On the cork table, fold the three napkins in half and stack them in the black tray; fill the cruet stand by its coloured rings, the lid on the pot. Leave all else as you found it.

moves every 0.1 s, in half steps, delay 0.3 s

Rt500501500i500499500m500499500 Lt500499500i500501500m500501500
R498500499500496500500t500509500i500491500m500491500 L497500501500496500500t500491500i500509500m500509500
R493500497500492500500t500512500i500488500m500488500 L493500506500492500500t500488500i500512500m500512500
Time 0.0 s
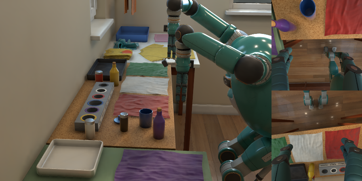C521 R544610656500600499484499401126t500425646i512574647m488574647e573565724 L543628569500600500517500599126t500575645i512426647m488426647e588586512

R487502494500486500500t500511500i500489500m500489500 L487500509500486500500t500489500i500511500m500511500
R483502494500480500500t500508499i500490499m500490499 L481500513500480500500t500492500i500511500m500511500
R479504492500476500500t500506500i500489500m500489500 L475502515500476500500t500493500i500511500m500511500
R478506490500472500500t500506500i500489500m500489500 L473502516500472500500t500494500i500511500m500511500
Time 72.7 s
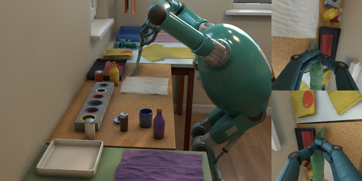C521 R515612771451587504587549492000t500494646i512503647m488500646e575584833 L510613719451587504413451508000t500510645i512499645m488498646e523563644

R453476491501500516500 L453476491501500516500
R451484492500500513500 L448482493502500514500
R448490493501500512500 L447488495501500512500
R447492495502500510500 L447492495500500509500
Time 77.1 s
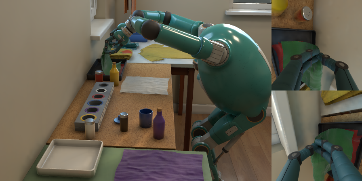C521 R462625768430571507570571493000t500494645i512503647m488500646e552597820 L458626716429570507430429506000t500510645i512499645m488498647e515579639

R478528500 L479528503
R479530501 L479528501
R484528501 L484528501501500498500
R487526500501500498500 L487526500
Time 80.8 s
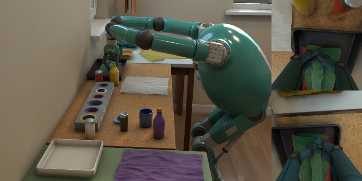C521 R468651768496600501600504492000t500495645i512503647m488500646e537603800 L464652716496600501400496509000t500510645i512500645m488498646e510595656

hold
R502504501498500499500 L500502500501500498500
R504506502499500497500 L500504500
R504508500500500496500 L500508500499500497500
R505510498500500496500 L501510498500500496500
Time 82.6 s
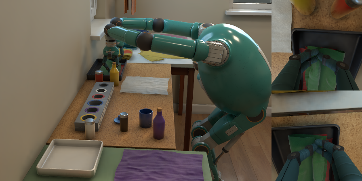C521 R470653768500600500600500491000t500492644i512507646m488505645e537604800 L464654716500600500400500509000t500512644i512494645m488494645e510597657

hold
hold
hold
hold
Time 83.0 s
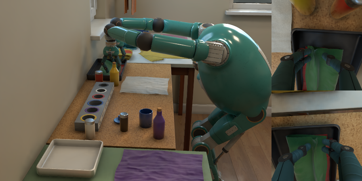C521 R470654768500600500600500491029t500476645i512522646m488521646e537604800 L464654716500600500400500509028t500523646i512478647m488478647e510597657

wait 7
R500492500 L501492503
R500484500 L501484503
R502474501 L502476501
R502468501 L503470499
R504462500500498500500 L504464500
R510462498 L507462499499500497500
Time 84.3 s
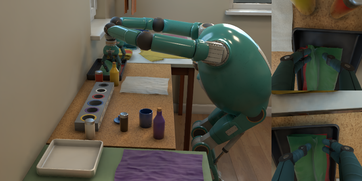C521 R470652768500600500600500491028t500477646i512522646m488522646e537604799 L464652716500600500400500509028t500523646i512478647m488478647e510596657

R519464498 L517464497
R525470494e510478516 L529470496500500500500
R529476494 L532476493
R529482494 L530484492
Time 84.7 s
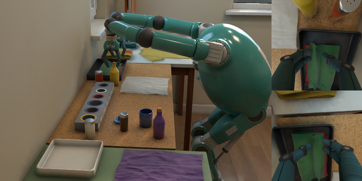C521 R471644768500600500600500492028t500477646i512522646m488522646e537600800 L465645716500600500400500509028t500523646i512478647m488478647e511593658

R524490496 L524488496
R517494497 L517494497
L510498498
hold
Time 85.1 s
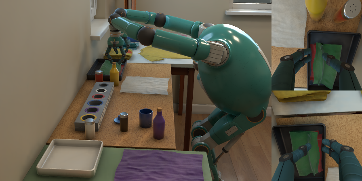C521 R477639767500600500600500492028t500477646i512522646m488522646e540597804 L471640714500600500400500509028t500523646i512478647m488478647e512589652

hold
hold
B496500500
B486499500
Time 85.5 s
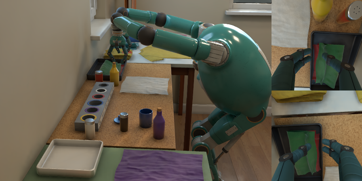C521 R479638766500600500600500492028t500477646i512522646m488522646e541597805 L474639714500600500400500509028t500523646i512478647m488478647e512588650

B476498500
L506494501 B476498500
B486499500
R496504500
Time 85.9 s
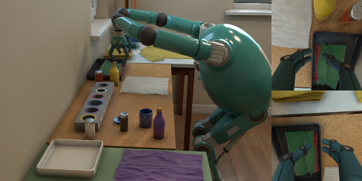C521 R482638766500600500600500492028t500477646i512522646m488522646e543597805 L477640714501600500400501509028t500523646i512478647m488478647e514589650

hold
hold
hold
hold
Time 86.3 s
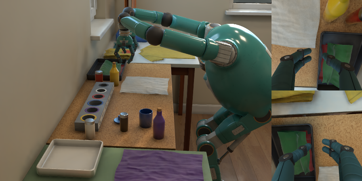C521 R488638765500600500600500492028t500477646i512522646m488522646e550597804 L483639713500600500400500509028t500523646i512478647m488478647e521588650

hold
hold
hold
hold
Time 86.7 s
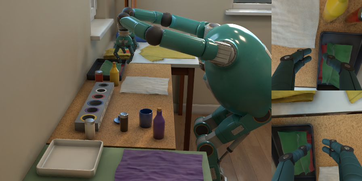C521 R488638765500600500600500492028t500477646i512522646m488522646e549597804 L482639713500600500400500509028t500523646i512478647m488478647e520588650

R510500494 L510500494
R522500486 L522500486
R537500478 L537500478
R547500471 L547502471
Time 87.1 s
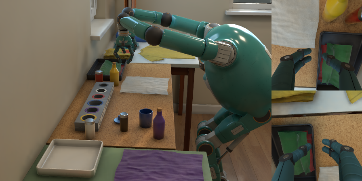C521 R488638765500600500600500492028t500477646i512522646m488522646e549597804 L483639713500600500400500509028t500523646i512478647m488478647e520588650

R553502468 L552502465
R558504461 L557504459
R558504457 L557504454
R557504454e501494498 L555506453
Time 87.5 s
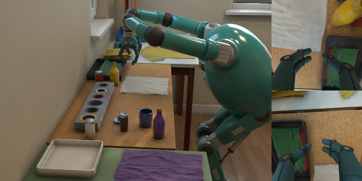C521 R497638760500600500600500492028t500477646i512522646m488522646e551597807 L491639708500600500400500509028t500523646i512478647m488478647e521588642

R554504452e499494497 L554506452500500500500
R553506450e495496491 L553506450
R552508447 L549506448
R550508446 L547510447
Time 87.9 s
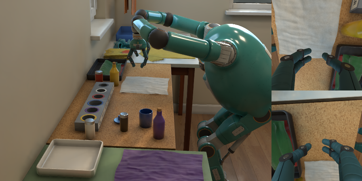C521 R509639750500600500600500492028t500477646i512522646m488522646e552597809 L503640698500600500400500509028t500523646i512478647m488478647e524587628

R546510444 L546512444
R544514444 L543514443e533496445
R542516445 L540516444
R540516444 L539518441
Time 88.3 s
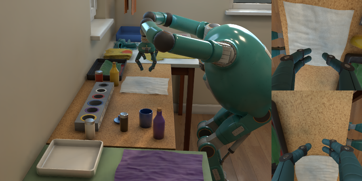C521 R520641738500600500600500492028t500477646i512522646m488522646e550597806 L514642686499600500400499509028t500523646i512478647m488478647e528587615

R537520440 L536520442
R535520439 L535520441
R533522440 L533522440
R533522440 L531522439
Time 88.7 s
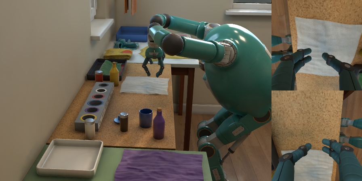C521 R529644726500600500600500492028t500477646i512522646m488522646e546597799 L523646673500600501400499509028t500523646i512478647m488478647e536587602

R527522442e485500448 L527522444
R522518449e487502456 L522520449
R516516461e491502463 L514516460
R513512473e494504475 L511512472
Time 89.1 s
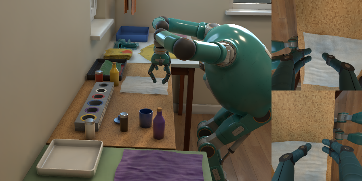C521 R536649713501600500600500492028t500477646i512522646m488522646e541600788 L530650660500600501400500509028t500523646i512478647m488478647e547589589

R507504486e497504488 L504504486
L502502496
L500500500
hold
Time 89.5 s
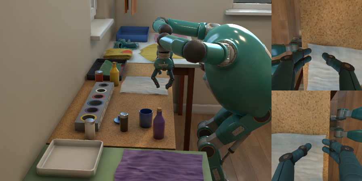C521 R539652705500600500600500492028t500477646i512522646m488522646e539600779 L533653652500600500400500509028t500523646i512478647m488478647e556589582

L500500500
R500504500 L500504500
R500510500499502502500 L499508502
R499516502 L497514501
R499518502 L497518501
R499518502 L500518500
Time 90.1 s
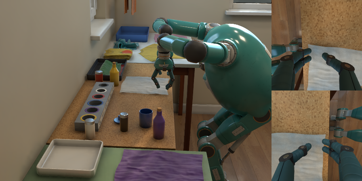C521 R539653705501600500600499491028t500477646i512522646m488522646e539600779 L533654652500600500400500509028t500523646i512478647m488478647e557589582

R499518502 L500518500
R499516502 L500516500498500499500
R499512502 L497510501
hold
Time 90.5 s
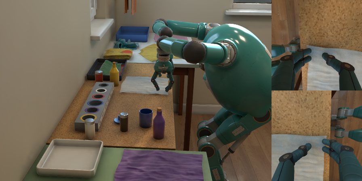C521 R539656705500600500600500491028t500477646i512522646m488522646e539602779 L533657653500600500400500509028t500523646i512478647m488478647e556590582

L500502500
hold
hold
R500500500
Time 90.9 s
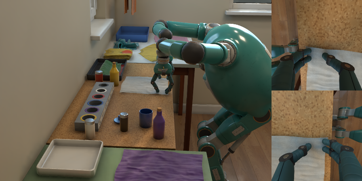C521 R539659705500600500600500491028t500477646i512522646m488522646e539604780 L532660653500600500400500509028t500523646i512478647m488478647e555591583

R500502500 L500502500
R500504500 L500504500
R500506500 L500504500
R501506498 L500504500
R501506498 L500504500
R500504500 L500506500
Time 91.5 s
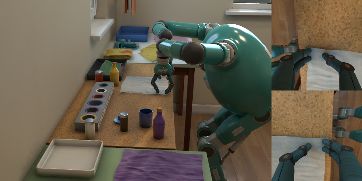C521 R539659705500600500600500491028t500477646i512522646m488522646e539604780 L532660653500600500400500509028t500523646i512478647m488478647e555591583

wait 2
R500506500t500505500i500496500m500496500 Lt500495500i500505500m500505500
hold
Rt500505500i500495500m500496500 L500504500t500495500i500505500
Rt500506499i500495500m500496500 Lt500494500i500505500m500505500
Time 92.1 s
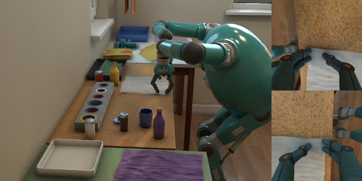C521 R539660705499600500600500491028t500477646i512522646m488522646e539605780 L532661653500600500400500509028t500523646i512478647m488479646e555591583

Rm500496500 Li500505500m500505500
Rt500505500i500495500m500496500 L501506498500500500500t500494500i500505500m500505500
Rt500504500m500496500 Lt500494500i500505500m500505500
Rt500504500i500496500m500496500 Lt500494500i500505500m500505500
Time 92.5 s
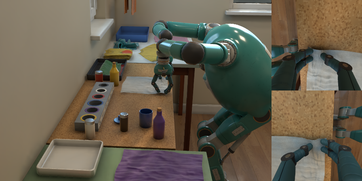C521 R539660705499600500600501491018t500482645i512517646m488517646e539605780 L532660653500600500400500509017t500518646i512484647m488484647e555591583

Rt500505500i500495500m500496500 L501504498t500499499i500505500m500505500
Rt500505500m500496500 Li500506500m500505500
Rt500502500i500495500m500496500 Li500505500m500505500
Rt500499500i500495500m500495500 L500506500i500505500m500505500
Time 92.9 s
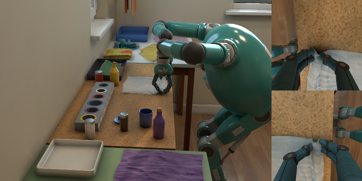C521 R539660705499600500600501491010t500486645i512513646m488513646e539605780 L532660653499600500400499509007t500513646i512489647m488489647e555591582

Ri500495500m500495500 Li500505500m500505500
Ri500495500m500494500 Li500505500m500505500
R499506502i500494500m500494500 L496504498i500505500m500505500
R497506501i500494500m500499500 Lt500495498i500503498m500503498
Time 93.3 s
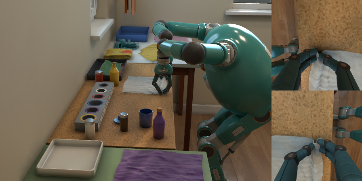C521 R539660705499600500600501491006t500487646i512508647m488511647e539605780 L533661653500600500400500509003t500514645i512494647m488494647e555591582

Rt500503499i500498499m500498499 Lt500489496i500507496m500506496
Rt500508497i500495497m500494497 Lt500486494i500509495m500509495
Rt500513495i500492496m500490496 L498504499t500487495
R499504502t500514494i500490495m500489495 L500506500
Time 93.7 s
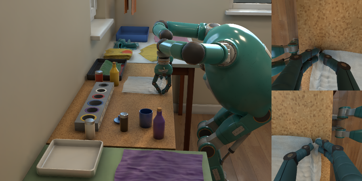C521 R540660705500600500600500491004t500485646i512504648m488508647e539605780 L533661653500600500400500509000t500514645i512497646m488498646e555591582

Rm500492497
R499504502
R499506502 L500504500
hold
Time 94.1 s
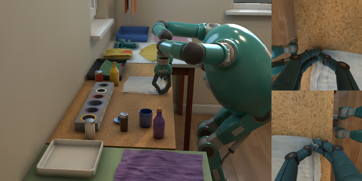C521 R539660705500600500600500491000t500490644i512502646m488504645e539605780 L532661653500600500400500509000t500512645i512497646m488498646e555591582

hold
L501506498
hold
hold
R499508502
hold
R499506502
hold
hold
hold
L500504500
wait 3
R497502501500500500500 L498500499500500500500
R497496501 L496496498
R495488502501500503500 L496488500499500502500
R492480503 L493480501500500504500m500508496
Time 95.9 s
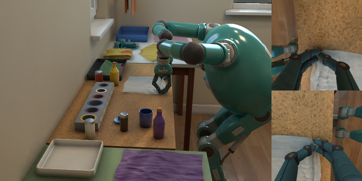C521 R539660705499600500600500491000t500490644i512502646m488504645e539605780 L532661653500600500400500509000t500512645i512497646m488498646e555591583

R492474503500500504500 L493476501
R493472501 L493474501501500503500
R491472500501500503500 L493474501500500504500
R490474502500500504500 L493474501500500504500
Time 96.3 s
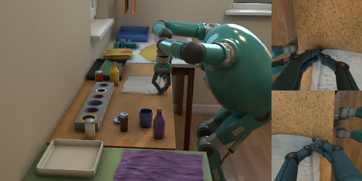C521 R538658705498600500600502491000t500490644i512502646m488503645e539603780 L531658653498600500400498509000t500511644i512499645m488498646e555591582

R492476503500500504500 L493476501501500503500
R495478502501500503500 L493478501501500503500
R496482500501500503500 L496482500
R496488500 L496488500499500502500
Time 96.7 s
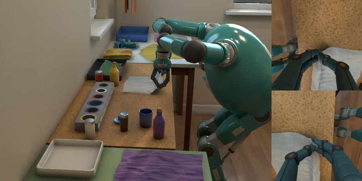C521 R536652706495600500599505491000t500490644i512502646m488503645e539600780 L530653653495600500401495509000t500511644i512499645m488498646e556589582

R497494501 L497494501
hold
hold
R500500500
